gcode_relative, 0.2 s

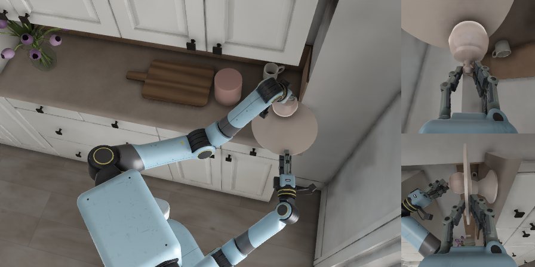R 643 -7 985, 59 81 0, 0 0 -100, 11. L 753 152 1098, 60 16 -78, -24 97 2, 24. Camera 128 -356 2261, 20 41 -89, 85 -52 -5

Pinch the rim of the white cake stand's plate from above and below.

T1 G91 G1 X0.0 Y0.0 Z0.0 A0.0 B0.0 C0.0 S0.0
T2 G91 G1 X-0.2 Y0.6 Z-1.0 A0.0 B0.0 C0.0 S19.0
